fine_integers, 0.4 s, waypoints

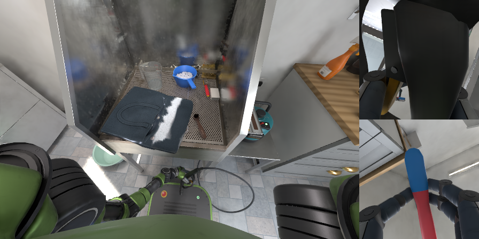R 159 -674 659, 61 -11 78, -24 92 32, 13, tips 0 -14 144, 12 17 146, -12 15 146. L 259 -87 371, -25 -87 -41, 94 -11 -33, 0, tips 0 -5 139, 12 -6 143, -12 -15 142. Base. Head 5 55. Camera 103 4 1371, 57 5 -82, 9 -100 0
15863,-67397,65882,2351,6337,3442,1307,0,-1389,14390,1151,1733,14611,-1152,1524,14607,25882,-8714,37074,15482,17034,-13288,0,0,-525,13925,1151,-587,14309,-1152,-1507,14230,0,0,0,860,9597

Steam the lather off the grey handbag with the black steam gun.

15856,-67396,65901,2350,6338,3442,15,0,423,13567,1152,45,13935,-1151,203,14096,17633,-6613,41069,19219,13259,-11690,0,0,-1585,13324,1152,1320,13256,-1152,-207,13931,-4,-6,0,837,9600
